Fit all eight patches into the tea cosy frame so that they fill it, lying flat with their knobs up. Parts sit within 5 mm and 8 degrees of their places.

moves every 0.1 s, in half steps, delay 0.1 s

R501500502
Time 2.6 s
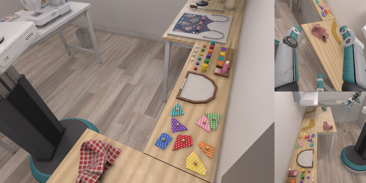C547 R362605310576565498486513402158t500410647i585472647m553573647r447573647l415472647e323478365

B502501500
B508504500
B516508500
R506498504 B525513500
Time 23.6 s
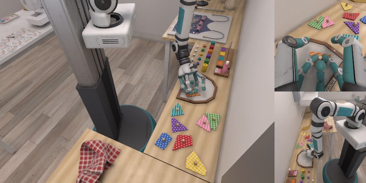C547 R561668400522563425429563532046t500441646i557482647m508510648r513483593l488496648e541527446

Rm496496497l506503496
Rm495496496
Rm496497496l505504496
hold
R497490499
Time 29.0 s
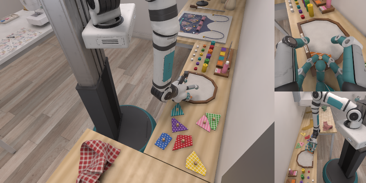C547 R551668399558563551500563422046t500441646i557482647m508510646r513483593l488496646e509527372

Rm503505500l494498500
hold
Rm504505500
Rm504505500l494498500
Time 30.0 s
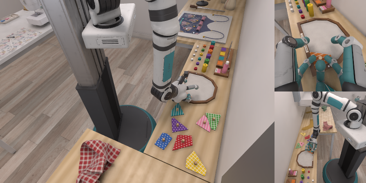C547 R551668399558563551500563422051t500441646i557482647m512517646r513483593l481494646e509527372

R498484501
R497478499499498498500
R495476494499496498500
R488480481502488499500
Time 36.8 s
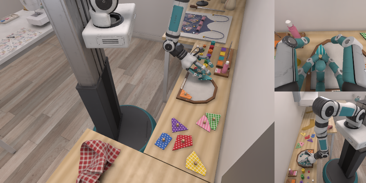C547 R580663428572558462431566470045t500441646i557482647m508510647r513483593l489496647e540526452

R499510498
hold
hold
hold
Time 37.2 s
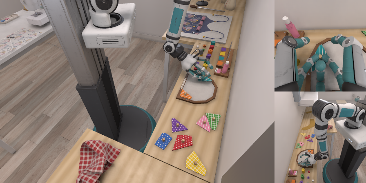C547 R580666428572558461431566470045t500441646i557482647m508510647r513483593l489496647e541528453

hold
hold
R498498496
hold
R498498496
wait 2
R498502496
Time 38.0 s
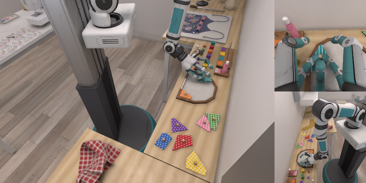C547 R581666428572558461431566470045t500441646i557482647m508510647r513483593l489496647e541528453

R500504496499498498500
R500504496
R498504496500500500500
R497506499
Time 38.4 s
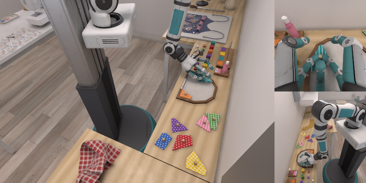C547 R581667427573557462432566469045t500441646i557482647m508510647r513483593l489496647e541530452

R497504499
R500502500
R502502499
R502500499
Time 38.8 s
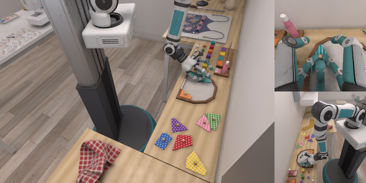C547 R581668427572557462431566469045t500441646i557482647m508510647r513483593l489496647e542531452

hold
R500498500
hold
hold
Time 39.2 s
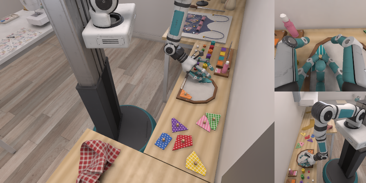C547 R581668428572557462431566469046t500441646i557482647m508510647r513483593l489496647e542531452

Rm503505500l494498500
hold
Rm503505500
Rm504505500l494498500
Rm502503500l497499500
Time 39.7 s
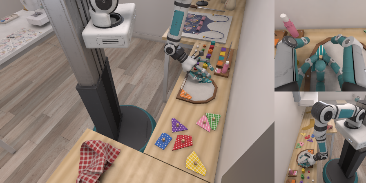C547 R582668428572557462431566469049t500441646i557482647m510514647r513483593l484495647e542531452

hold
hold
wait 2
R498492496
R498486496
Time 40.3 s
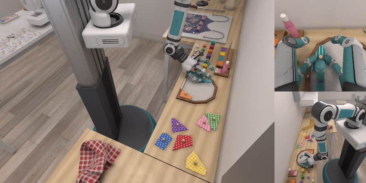C547 R582668428572557462431566469051t500441646i557482647m512517647r513483593l481494647e542531452

R496478493l499500500
R494476488500504500500
R487480466500512500500
R479486441500518500500
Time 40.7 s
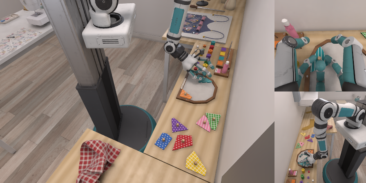C547 R581664426572557461431566470051t500441646i557482647m512517647r513483593l481494647e541527451

R472492415500526500500
R469496395500534500500
R464498386500538500500
R462498382500538500500
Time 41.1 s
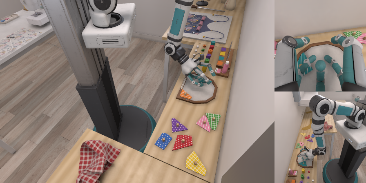C547 R576663408563558448426566484051t500441646i557482647m512517647r513483593l481494647e541525441

R462498382499538498500
R464498381499538498500
R464500381500538500500
R464498381500538500500
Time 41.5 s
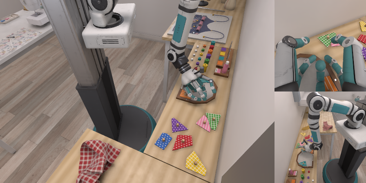C547 R567663382546557432425566506051t500441646i557482647m512517647r513483593l481494647e540525424

R462498382498538501500
R464498381498538501500
R464498381500538500500
R464498381500538500500
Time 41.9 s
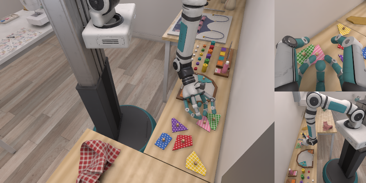C547 R559663355524557422430566527051t500441646i557482647m512517647r513483593l481494647e535526408

R464498381500538500500
R465498383500536500500
R467498387498536501500
R469498395498534501500
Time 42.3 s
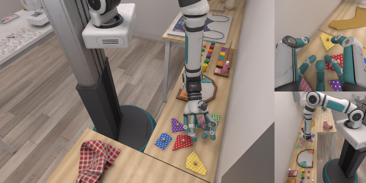C547 R551663329501558418440566546051t500441646i557482647m512517647r513483593l481494647e529528393

R476500418500526500500
R483500444500518500500
R489500470500510500500
R495500489
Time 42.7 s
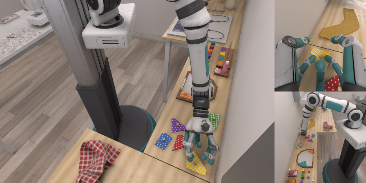C547 R545663310484558420451566557051t500441646i557482647m512517647r513483593l481494647e524533385

R497498499
R498498501497500499500
hold
R499498503500500500500
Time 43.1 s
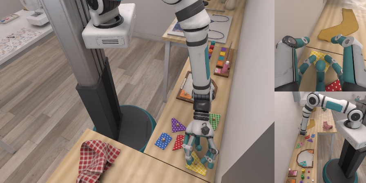C547 R544663308483557420452566558051t500441646i557482647m512517647r513483593l481494647e524534384

hold
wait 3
R499498503
R497498504
R497498504
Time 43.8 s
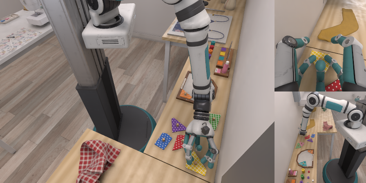C547 R545663308483557420452566558051t500441646i557482647m512517647r513483593l481494647e524534384

hold
hold
R498508501
R497518499
R497522499
